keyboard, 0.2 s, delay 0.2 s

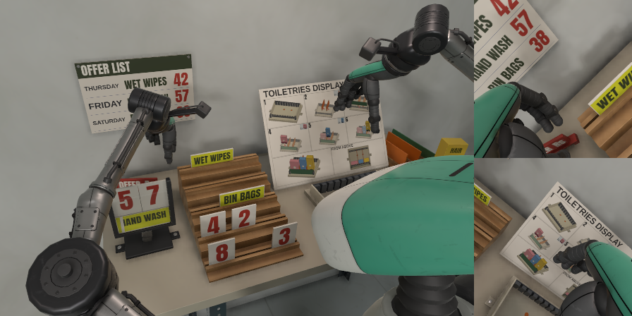R 259 302 654, 0 100 0, -38 0 92, 96, tips 15 -12 123, 21 106 124, 4 106 125, -13 107 122, -28 104 102. L -166 434 712, -2 99 10, 13 11 -99, 28, tips 15 -25 125, 24 -69 126, 7 -68 125, -9 -40 66, -21 -39 59. Base. Camera 598, 0 53 85, 100 -1 0

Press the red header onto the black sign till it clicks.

L> x1 B 23 36 -0.8
